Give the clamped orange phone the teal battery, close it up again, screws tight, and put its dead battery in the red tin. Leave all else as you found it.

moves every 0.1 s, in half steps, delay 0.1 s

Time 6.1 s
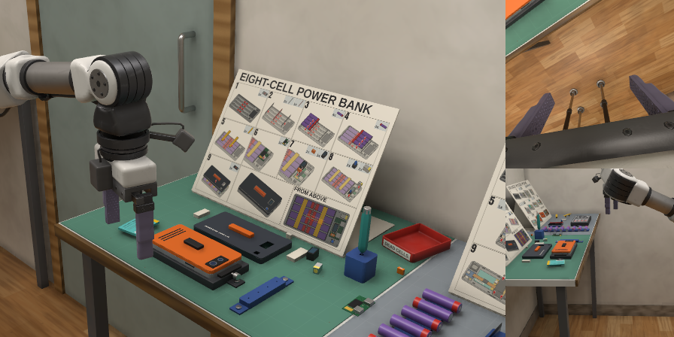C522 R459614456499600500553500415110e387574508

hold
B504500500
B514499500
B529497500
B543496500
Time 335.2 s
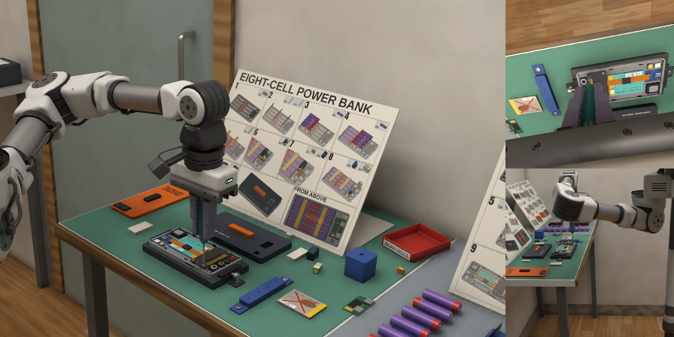C522 R483633495500600499439500579014e410590546

R500502502500624500500e498498500
R500502502500624500500e498500500
R500502502500624500500e498498500
R500502502500624500500e500502500
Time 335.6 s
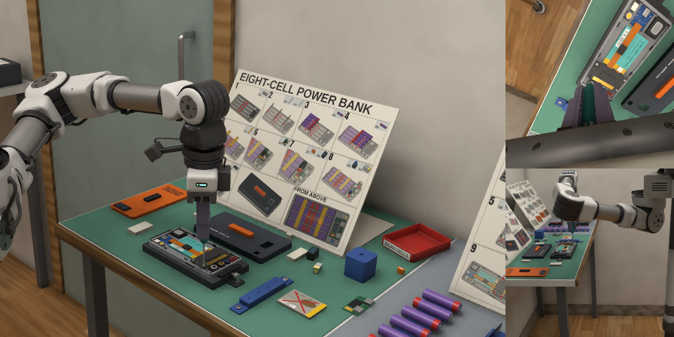C522 R483633495500600499520501598014e409589546

R500502502500624500500e500502500
R500502500500624500500e500494498
R502502500502624500500e504502500
R502502500502624500500e502500500
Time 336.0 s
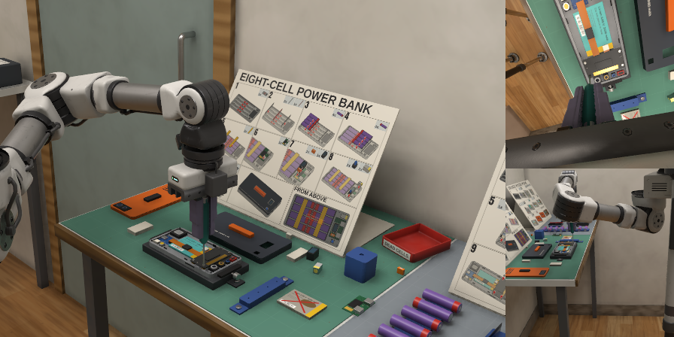C522 R484633495500600499582501557014e409589546

R502502500500624500500e504510502
R502502500500622500500e500498500
R502502500500624500500e504504500
R502502500500624500500e498492498
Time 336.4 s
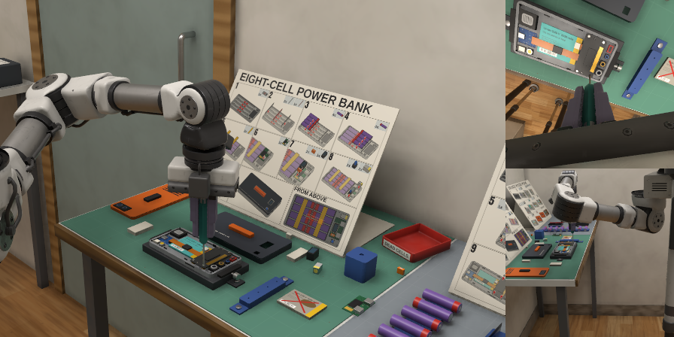C522 R484633495500600499597500475014e410590546

R502502500500624500500e504506500
R500502500500624500500e500500500
R500502500500624500500e506512502
R500502498500624500500
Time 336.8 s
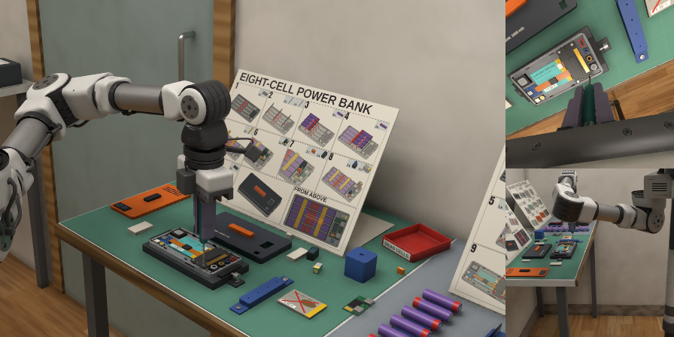C522 R484633495499600499543500410014e410590546

R500500498500614500500
R500496500500566500500
R500492500500506500500
R500490500500442500500
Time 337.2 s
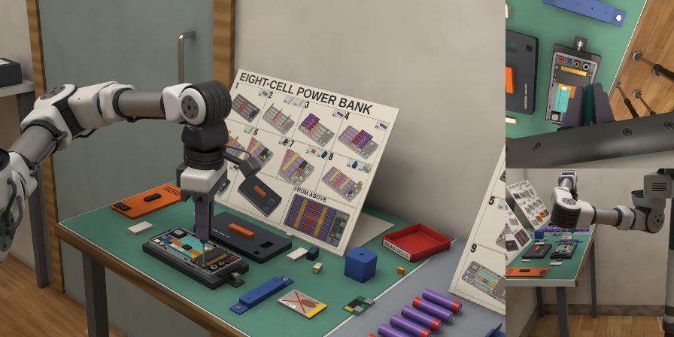C522 R484633495499600499473499404014e413596547

R500492500500400500500e480450491
R500496502500380500500
R500498502500376500500
R500500500500376500500e484462489
